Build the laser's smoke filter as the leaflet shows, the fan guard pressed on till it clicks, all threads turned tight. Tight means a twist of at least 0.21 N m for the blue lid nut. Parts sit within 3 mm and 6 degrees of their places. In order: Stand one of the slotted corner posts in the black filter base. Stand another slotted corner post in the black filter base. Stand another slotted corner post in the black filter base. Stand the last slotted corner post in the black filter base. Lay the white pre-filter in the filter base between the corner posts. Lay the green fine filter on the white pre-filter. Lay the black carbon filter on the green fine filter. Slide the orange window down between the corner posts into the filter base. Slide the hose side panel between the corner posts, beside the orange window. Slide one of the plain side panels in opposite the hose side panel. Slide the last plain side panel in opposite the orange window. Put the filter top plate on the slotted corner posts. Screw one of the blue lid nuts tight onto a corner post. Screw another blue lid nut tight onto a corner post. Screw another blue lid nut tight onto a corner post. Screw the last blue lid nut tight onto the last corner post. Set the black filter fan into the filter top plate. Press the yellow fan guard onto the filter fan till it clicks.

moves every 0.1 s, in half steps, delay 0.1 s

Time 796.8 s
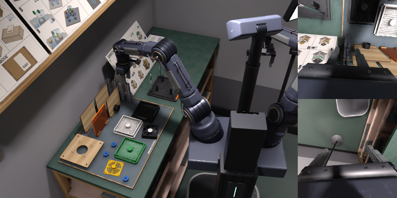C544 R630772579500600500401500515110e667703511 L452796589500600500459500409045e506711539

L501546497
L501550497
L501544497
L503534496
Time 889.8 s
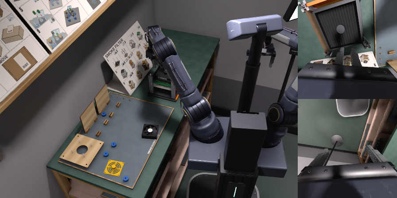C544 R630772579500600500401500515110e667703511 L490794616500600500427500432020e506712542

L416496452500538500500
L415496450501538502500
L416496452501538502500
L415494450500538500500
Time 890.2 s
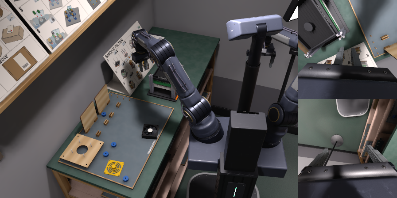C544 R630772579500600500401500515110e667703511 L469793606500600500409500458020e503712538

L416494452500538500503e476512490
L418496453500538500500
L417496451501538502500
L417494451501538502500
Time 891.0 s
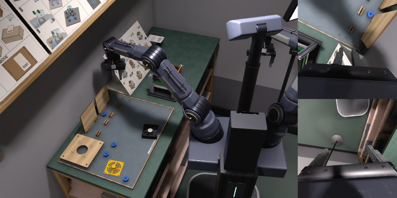C544 R630772579500600500401500515110e667703511 L435792588501600500400501509023e492720537

L416494449498538501503
L420496452500536500500
L435506462501530502500
L463522477501518502500
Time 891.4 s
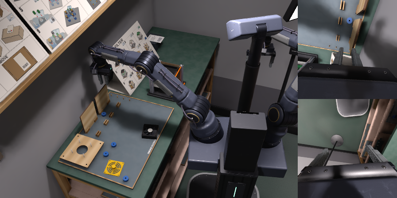C544 R630772579500600500401500515110e667703511 L417791579501600500406501534026e483728537

L485526490501508502500
hold
hold
hold
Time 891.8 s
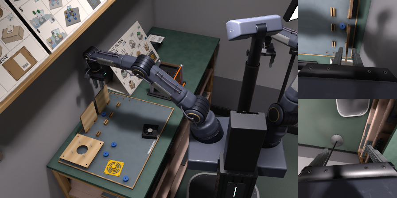C544 R630772579500600500401500515110e667703511 L414796577500600500408500540026e481730537

L501498497
L501502497500500500493
L501514497
L504528498500500500492
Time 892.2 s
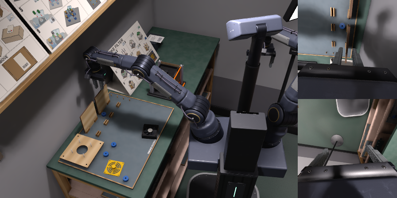C544 R630772579500600500401500515110e667703511 L414797577500600500408500540020e481730537

L504532498
L502528499
L501516497
hold
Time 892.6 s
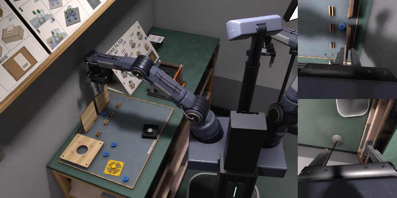C544 R630772579500600500401500515110e667703511 L414803577500600500408500540018e480731538

hold
L504496498500500500482
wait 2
L501498497
hold
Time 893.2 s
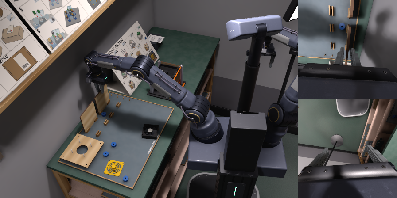C544 R630772579500600500401500515110e667703511 L414803577500600500408500540008e480731538

hold
hold
hold
L501476497
L505452497500498500500
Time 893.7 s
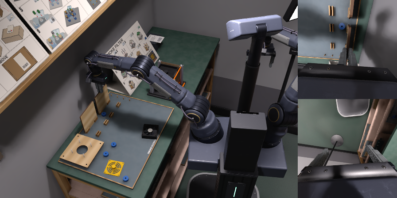C544 R630772579500600500401500515110e667703511 L414800577500600500408500540005e481731538

L523442501499488498500
L546446505498478496500
L563454507499470494500
L570462508499466494500
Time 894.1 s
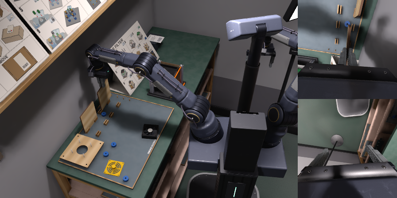C544 R630772579500600500401500515110e667703511 L422791578503600499404503527005e486725537

L573466509498464492500
L571468510500464491500
L571468510501462493500
L573466509501462493500
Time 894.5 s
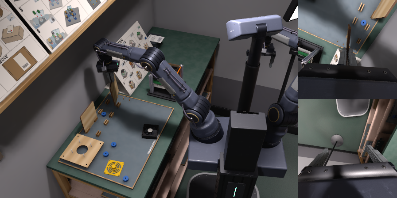C544 R630772579500600500401500515110e667703511 L436785580508600500400508500005e495717534

L574466511501464493500
L572466512502464492500
L571466510502464492500
L571466510502464492500
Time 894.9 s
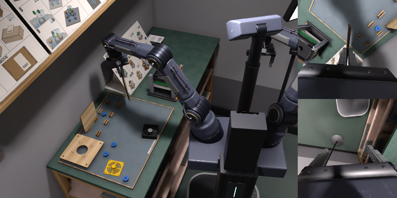C544 R630772579500600500401500515110e667703511 L451778583513599504404513474005e503710529

L572466512502464492500
L572466512502462492500
L572466512505462493500
L569466511505464493500
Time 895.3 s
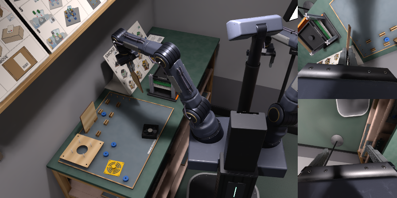C544 R630772579500600500401500515110e667703511 L466772585516598510416519450005e511706524

L571466510505464493500
L569468511503464494500
L569466511504464495500
L570466512506462494500
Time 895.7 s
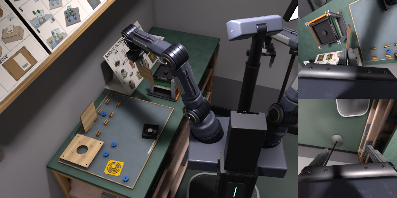C544 R630772579500600500401500515110e667703511 L480765588516597517433524430005e519703516

L569466511506464494500e544488468
L567470512507464496500
L563486512507466496500
L555508509505470497500
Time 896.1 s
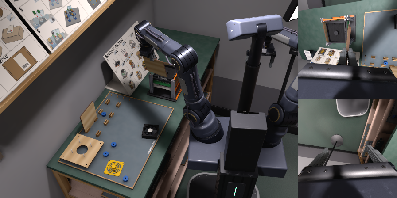C544 R630772579500600500401500515110e667703511 L495760591513596526454529416005e528701509

L534528504504482498500
L513536500
L501526497
hold
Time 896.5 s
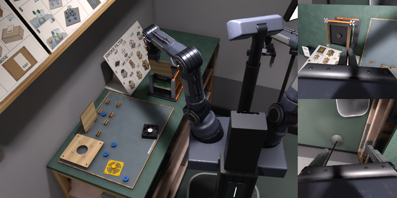C544 R630772579500600500401500515110e667703511 L499766591512595528461531413005e530700507

hold
hold
L500504491
L499512485
L495512482
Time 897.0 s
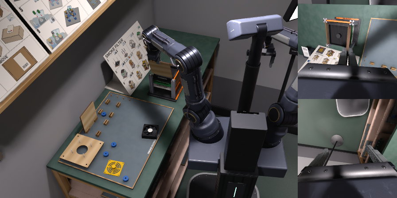C544 R630772579500600500401500515110e667703511 L499767590512595528461531413005e531700506

L494508485
L497504490
L502502499498500501500
L506500511487500505500
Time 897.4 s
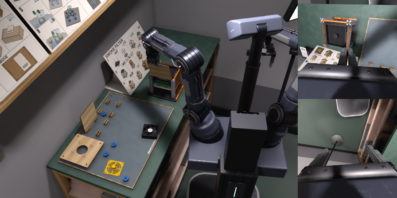C544 R630772579500600500401500515110e667703511 L498769588512595528461531413005e531700506

L510496524477500508500
L514496531472500511500
L514498531473500512500
L512498527476500510500
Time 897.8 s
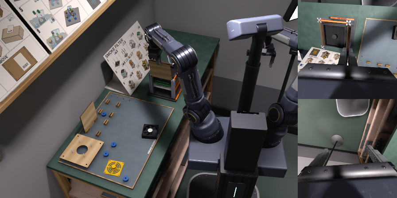C544 R630772579500600500401500515110e667703511 L500769594506599512460513409005e521702514

L510498522481500508500
L507498512489500506500
hold
hold
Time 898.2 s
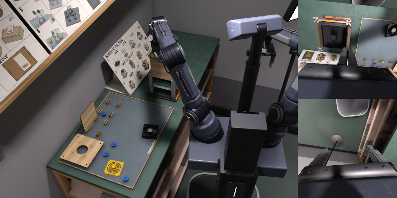C544 R630772579500600500401500515110e667703511 L502769598500600500459500409005e514704520

hold
L501520497
L501542497
L503560496
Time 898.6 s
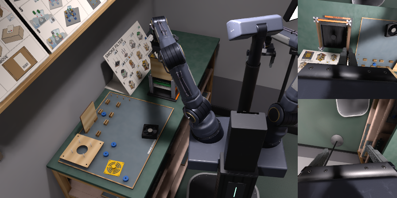C544 R630772579500600500401500515110e667703511 L502772598500600500459500409005e514704521

L503564496
L501570497
L501570497
L501566497
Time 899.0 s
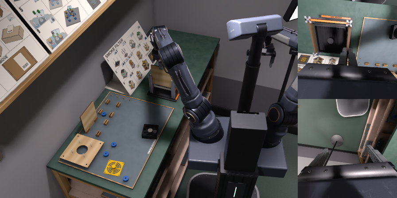C544 R630772579500600500401500515110e667703511 L502788598500600500459500409005e512705523

L501566497
L501556497
L502542499
L502520499
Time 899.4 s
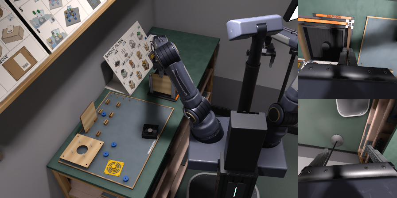C544 R630772579500600500401500515110e667703511 L502800598500600500459500409005e508707527

hold
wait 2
L501498497500500500511
hold
hold
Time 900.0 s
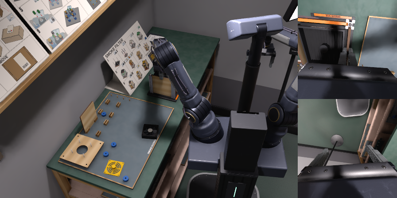C544 R630772579500600500401500515110e667703511 L502801598500600500459500409005e508707528

hold
hold
hold
L498486496
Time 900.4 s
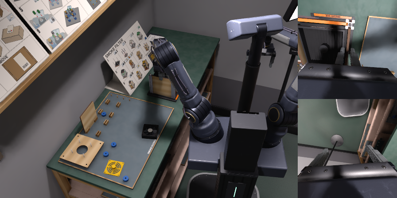C544 R630772579500600500401500515110e667703511 L502801598500600500460500409016e508707528

L494464494500504500500
L474458482500512500500
L445474466500524500500
L421490454500534500503
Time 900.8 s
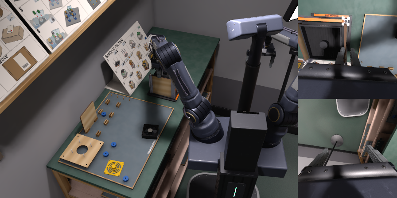C544 R631772579500600500401500515110e667703511 L496795594500600500451500413016e511705524

L415496450500538500500
L416496449500538500500
L416494449500538500500
L415494450500538500500
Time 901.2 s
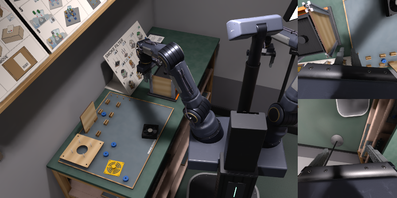C544 R630772579500600500401500515110e667703511 L478794585501600501429501429019e513705522

L415496450500538500500
L414496449501540502500
L415496450501540502500
L415496450498540501503
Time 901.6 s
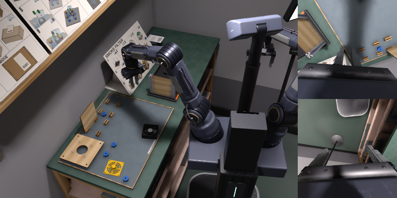C544 R630772579500600500401500515110e667703511 L459793575501600501413501451019e510706523

L414496449498538501500
L414496449501538502500e462520502
L416496449501538502500
L415494448500538500504
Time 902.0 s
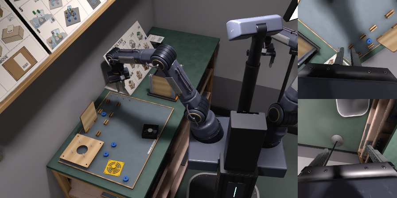C544 R630772579500600500401500515110e667703511 L439793564501600500402501481023e503710524

L417494451500538500500
L414496449499540503500
L416496449499538503500
L417496451501538502500
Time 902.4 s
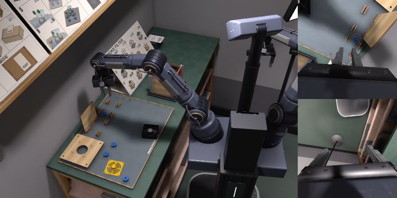C544 R630772579500600500401500515110e667703511 L422792555501600500400501505023e492717524

L415496450500538500500
L417496451500538500503
L420496452499536503500
L436504461499530503500
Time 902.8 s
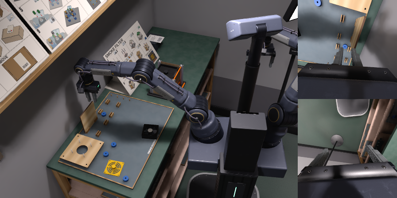C544 R630772579500600500401500515110e667703511 L404792545501600500405501532023e479729523

L463522477501518502500
L486526491
L496514497500502500500
hold
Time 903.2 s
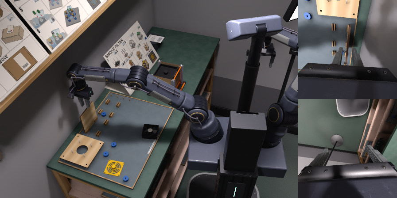C544 R630772579500600500401500515110e668703511 L399796543501600500408501540026e474735523

hold
hold
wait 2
L504514498501500502493
L502528499501500502492
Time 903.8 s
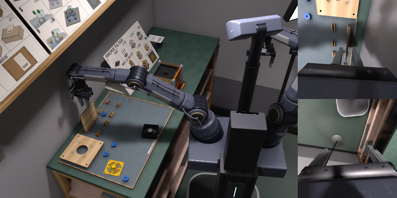C544 R630772579500600500401500515110e667703511 L399797543500600500408500540026e475735523

L504534498
L501528497
L501516497
hold
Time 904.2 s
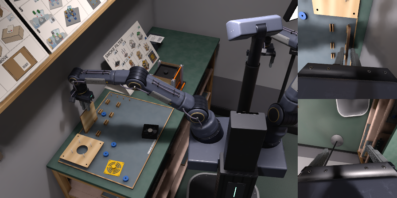C544 R630772579500600500401500515110e667703511 L399803543500600500408500540018e474735523

hold
L502496499500500500482
hold
hold
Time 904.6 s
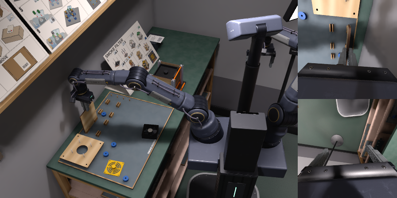C544 R630772579500600500401500515110e667703511 L399803543500600500408500540005e474735523

hold
L504498498
hold
hold
hold
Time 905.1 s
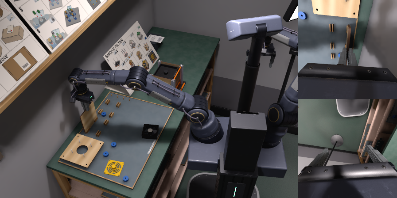C544 R630772579500600500401500515110e667703511 L399803543500600500408500540005e474735523

L502474499
L505452502
L528442519502500504500
L556448541501500506500e551438498
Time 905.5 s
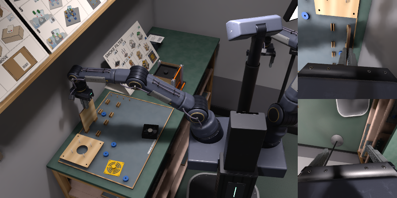C544 R630772579500600500401500515110e667703511 L401796544500600501408499540005e477732523

L578456556501500506500e565426499
L585464561503500505500
L590468567506500506500
L590468567504500507500
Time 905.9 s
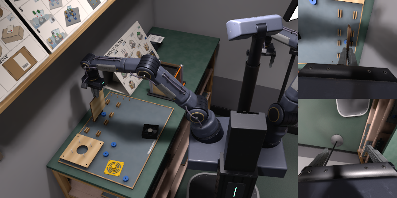C544 R630772579500600500401500515110e667703511 L420787559494600503409493540005e492717523

L590466567504500507500
L589466566503500505500
L588468564503500505500
L588468564504500507500
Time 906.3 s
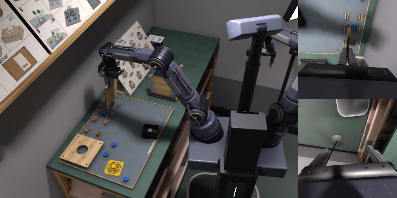C544 R630772579500600500401500515110e667703511 L439781573489599505409488539005e505708523

L590466567504500507500
L590466567504502507500
L590466567504502507500
L589468566504500507500
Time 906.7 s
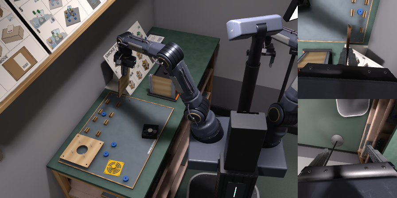C544 R630772579500600500401500515110e667703511 L456775585483598507410482540005e514704521

L587468565504500507500
L589468566504500507500
L589468566504500507500
L590468567504500507500
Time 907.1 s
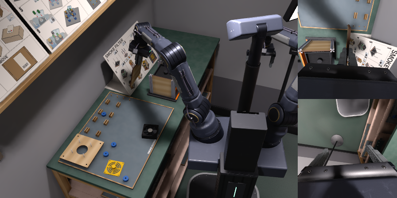C544 R630772579500600500401500515110e667703511 L477768601477597510411475539005e514704521

L588468567504500507500
L590468567504500507500
L584472564503500505500e462524548
L578480556505500504500e465526553
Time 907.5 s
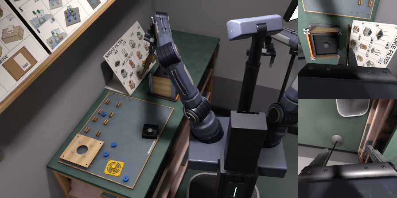C544 R630772579500600500401500515110e667703511 L493762613473596511412471538005e508708528

L547506534
L518530508
L501526497
L500508496
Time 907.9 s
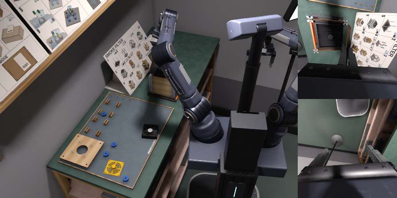C544 R630772579500600500401500515110e667703511 L499766618472595513413469538005e505710533

hold
L501498497
L501500497
L506506494
L513512491
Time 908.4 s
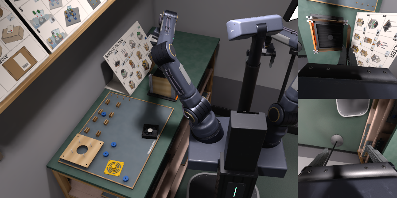C544 R630772579500600500401500515110e667703511 L500767618472595513413470538005e505710532

L516510492
L514506492
L509504495
L501502497499500498500
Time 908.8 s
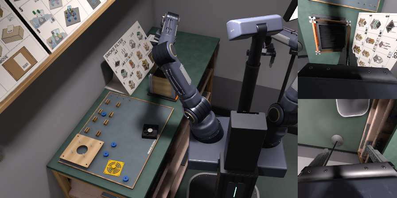C544 R630772579500600500401500515110e667703511 L502769617472595513413469538005e506709532

L488498504493500488500
L475496509490500476500
L466498513488500470500
L465498512489500472500
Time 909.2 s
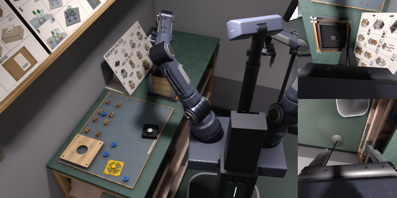C544 R630772579500600500401500515110e667703511 L498769619486599507409485540005e501713537

L471498509490500476500
L479498507492500481500
L488500504497500490500
L497498499498500496500
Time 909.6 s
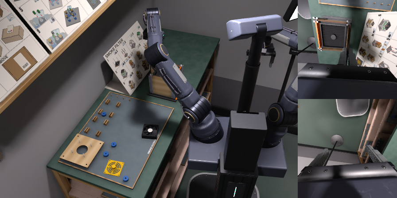C544 R630772579500600500401500515110e667703511 L493769621500600500408500540005e497718542

hold
L504498498501500502500
hold
hold
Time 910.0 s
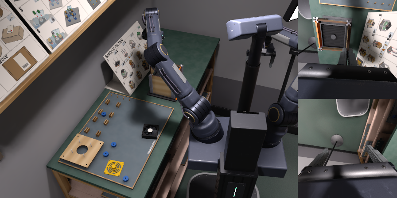C544 R630772579500600500401500515110e667703511 L493769621500600500408500540005e497718543

L501518497
L501540497
L501556497
L501562497
